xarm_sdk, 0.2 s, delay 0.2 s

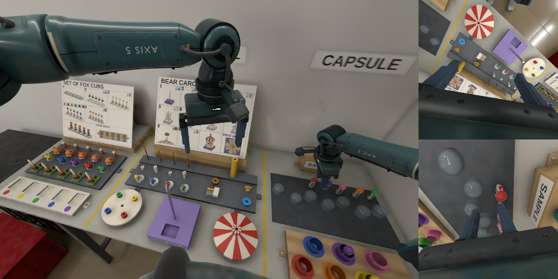R 439 -506 86, -10 -21 -97, 93 -37 -1, 35. L 410 -77 361, 0 0 -100, 0 100 0, 110. Base. Head -10 40. Camera 113 -15 629, 75 -13 -64, -17 -98 0
right.set_servo_cartesian([438.9, -505.8, 86.4, -179.2, 13.6, 68.6])
right.set_gripper_position(271)
left.set_servo_cartesian([409.6, -76.6, 360.8, 180.0, 0.0, -180.0])
left.set_gripper_position(850)
base.move(0.0, 0.0, 0.0)
head.move(-10.0, 40.0)

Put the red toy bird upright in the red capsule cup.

right.set_servo_cartesian([468.3, -513.8, 76.4, -179.7, 13.7, 66.2])
left.set_servo_cartesian([409.4, -76.5, 360.8, 180.0, 0.0, -180.0])
head.move(-10.1, 40.0)
